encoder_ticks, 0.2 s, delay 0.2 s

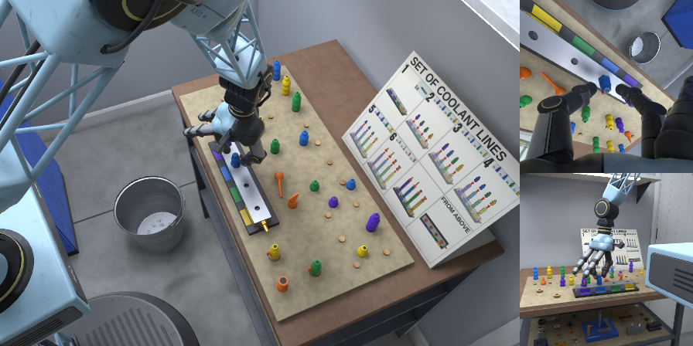R joints 15 40 28 120 -22 28 -87, 592 116 99, -6 13 -99, -41 90 14, 32, tips 0 -29 176, 30 125 156, 0 27 178, -30 125 157. Torso joints 581. Base. Camera 297 -450 957, 30 47 -83, 84 -54 0
2220,2505,2371,3411,1799,2369,1061,32,0,-29,176,30,125,156,0,27,178,-30,125,157,581,0,0,2048

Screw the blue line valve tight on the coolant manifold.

2233,2546,2401,3388,1723,2405,926,32,0,-28,176,30,125,156,0,26,178,-30,125,157,581,0,0,2048
